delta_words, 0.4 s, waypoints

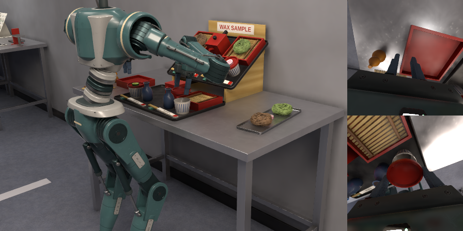R 18 494 1753, -18 98 -9, 44 0 -90, 87. L -290 535 2330, 0 100 0, 66 0 -76, 30. Base. Camera 606, -1 33 94, 100 3 0

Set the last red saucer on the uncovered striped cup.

R right 3 down 18 away 1 cw 1 tipleft 1 close 4 L down 16 B500500500
